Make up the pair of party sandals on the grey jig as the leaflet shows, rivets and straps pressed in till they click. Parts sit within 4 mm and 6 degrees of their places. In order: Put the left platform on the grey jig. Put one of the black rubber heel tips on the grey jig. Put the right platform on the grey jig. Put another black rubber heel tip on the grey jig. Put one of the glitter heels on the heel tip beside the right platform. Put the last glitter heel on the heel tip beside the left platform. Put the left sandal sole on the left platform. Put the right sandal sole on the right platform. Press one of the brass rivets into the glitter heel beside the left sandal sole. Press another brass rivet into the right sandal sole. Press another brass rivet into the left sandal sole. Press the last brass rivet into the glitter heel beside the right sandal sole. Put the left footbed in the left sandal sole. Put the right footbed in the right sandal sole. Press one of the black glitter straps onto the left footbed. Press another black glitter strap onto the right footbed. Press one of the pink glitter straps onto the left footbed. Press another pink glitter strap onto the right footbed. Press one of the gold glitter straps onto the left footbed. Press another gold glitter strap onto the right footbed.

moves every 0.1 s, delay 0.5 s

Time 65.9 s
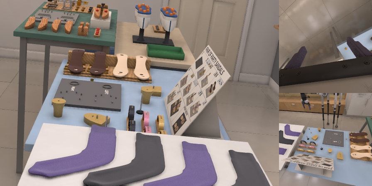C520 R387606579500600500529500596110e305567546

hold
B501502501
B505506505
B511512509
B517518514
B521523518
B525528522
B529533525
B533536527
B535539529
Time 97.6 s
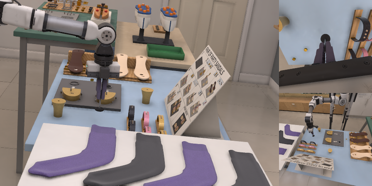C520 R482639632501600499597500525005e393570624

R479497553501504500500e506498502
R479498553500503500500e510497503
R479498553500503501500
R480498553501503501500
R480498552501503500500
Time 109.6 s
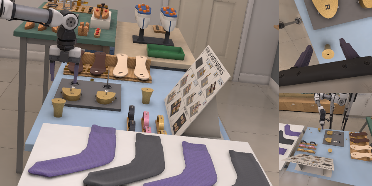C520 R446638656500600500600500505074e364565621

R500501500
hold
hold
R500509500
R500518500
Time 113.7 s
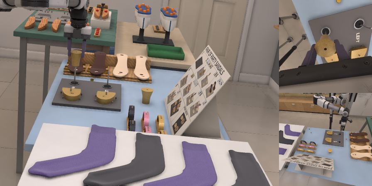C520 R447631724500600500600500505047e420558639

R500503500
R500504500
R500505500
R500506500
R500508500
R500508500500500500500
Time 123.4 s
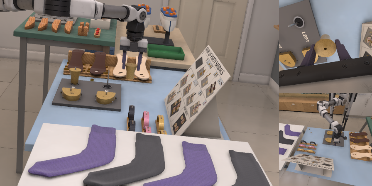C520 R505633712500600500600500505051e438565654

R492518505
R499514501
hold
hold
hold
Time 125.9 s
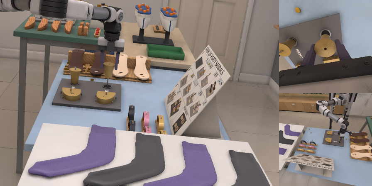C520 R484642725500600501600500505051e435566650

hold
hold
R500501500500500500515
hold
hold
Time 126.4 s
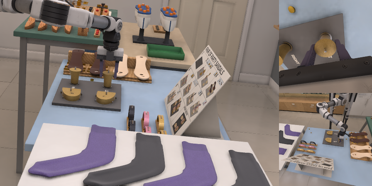C520 R484651725500600501600500505051e436571651

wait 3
R500495500
R500485500
R499476504
R496469512
R494472526
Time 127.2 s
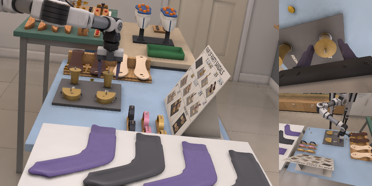C520 R484651725500600501600500505066e436572651

R491483539
R488494548500500501506
R488499551
R488500551
R488501550e520505538
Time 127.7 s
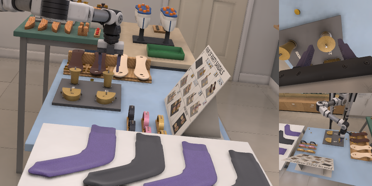C520 R483642728500600501600500505066e436567652

R488502550e518506539
R488502550e517505544
R488503550
R487504550500499499500
R488506549
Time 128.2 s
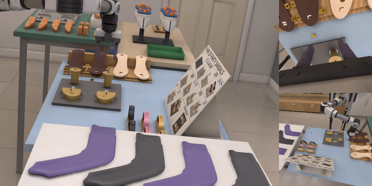C520 R478637753500600500600500505071e447564668

R489510548500500500500
R491514538
R494516523
R497512510
hold
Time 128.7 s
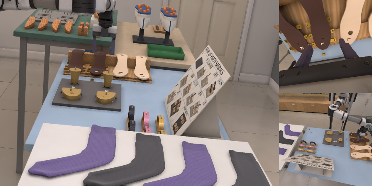C520 R472639780500600500600500505072e456567692

R500501500
hold
hold
R501509500
R502519499
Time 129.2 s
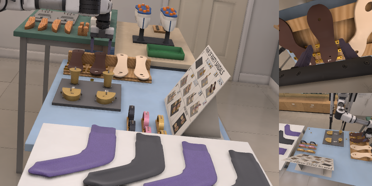C520 R468645797500600500600500505072e459571708

R502522499
R502519500500500500466
R500514500
R500508500
R500503500
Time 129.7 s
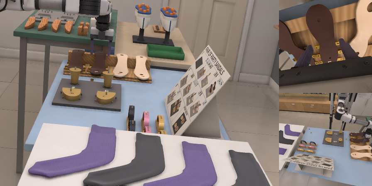C520 R468648797500600500600500505072e459572708

R500501500
hold
hold
hold
hold
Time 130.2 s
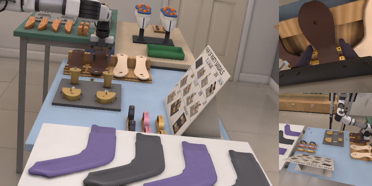C520 R469656797500600500600500505066e459576709

R500489500
R500476500
R500464500
R500458499
R501456495
R502459488
R506471471
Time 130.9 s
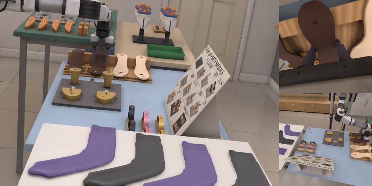C520 R469655797500600500600500505051e459576709

R510483455
R512492447
R512496445
R512499445e485501450
R512500445e483503453
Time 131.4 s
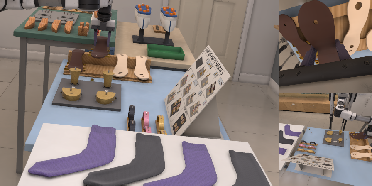C520 R469633795500600500600500505051e458564705

R512500445
R512500445
R511500445
R511501445
R511502445
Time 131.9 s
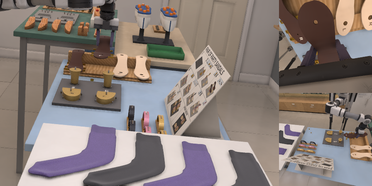C520 R474628767500600501600500505051e452561679

R512504445
R512508446
R510515451
R507526469
R504534487
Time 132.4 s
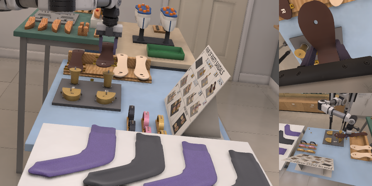C520 R480628737500600501600500505051e439562656

R501533497
R500525500
R500513500
R500504501
hold
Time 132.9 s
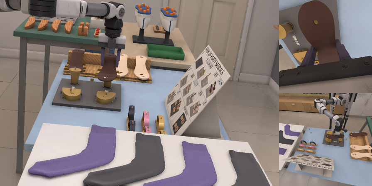C520 R485636711499600501600501505051e427566642

hold
R500501500
R500503500500500499500
R500504500
R499503500
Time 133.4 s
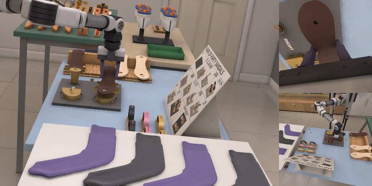C520 R485647710500600500600500505051e427571643

R500503500
R500505500
R500507500
R500509500
R500506500
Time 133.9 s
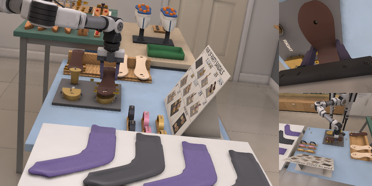C520 R485648710500600500600500505051e427572642

R500502500
hold
hold
R500501500500500500515
R500501500500500500513
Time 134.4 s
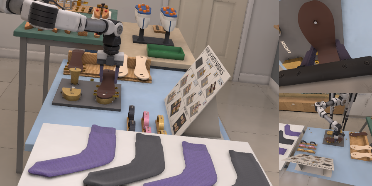C520 R485652710500600500600500505051e427573643

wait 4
R500494500
R500484500
R500472500
R499463501
R493465511
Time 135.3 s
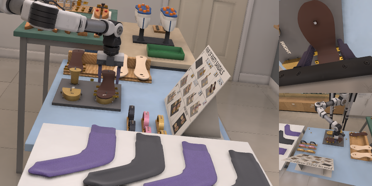C520 R485652710500600500600500505064e428574643

R484475529e508489509
R477487542500500500509e515496515
R474496547
R473500547
R473502547
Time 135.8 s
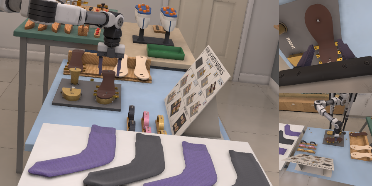C520 R485641711500600500600499505064e427568642

R473504548
R473505548
R473504547
R473504547
R473504548501501501500
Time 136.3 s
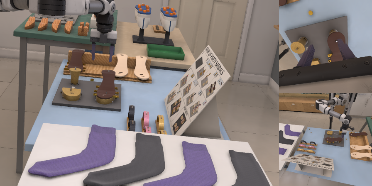C520 R473634732501600500600499505064e435564650

R473504548
R473505548
R474507547500500500500
R474509546e512511550
R474511545e509513549
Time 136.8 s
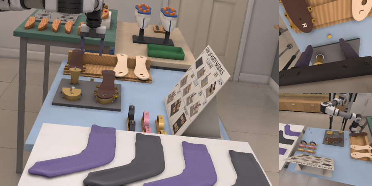C520 R459636758501600500600499505073e448564669

R479513537e505511541
R486515525e502507528
R493513513e501507514
hold
hold
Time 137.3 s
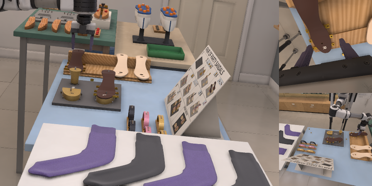C520 R445639784500600500600500504073e457567695

hold
R500500500
R500505500
R502514499
R502520499
